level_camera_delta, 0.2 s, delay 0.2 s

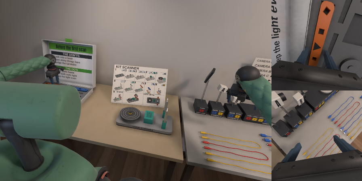R 595 424 646, 41 88 24, 71 -14 -69, 110. L -657 619 1128, 0 100 0, -21 0 -98, 50. Base. Camera 679, 3 50 86, 100 -6 0

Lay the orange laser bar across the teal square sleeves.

R500500500 L501503500
